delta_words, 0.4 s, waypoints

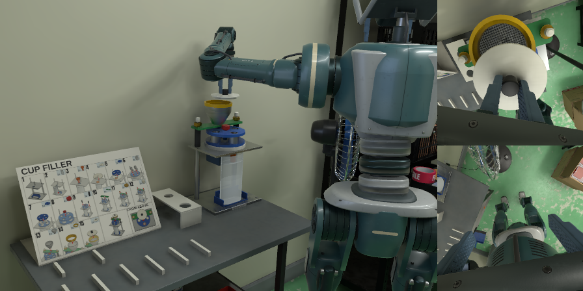R 534 31 1410, 0 100 0, 98 0 -18, 110. L 33 250 1663, 1 100 -1, 99 -1 16, 24. Base. Camera 705, 1 27 96, 100 -3 0

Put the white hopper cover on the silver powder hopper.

R right 0 L left 25 down 12 away 29 tipleft 1 close 6 B500500500
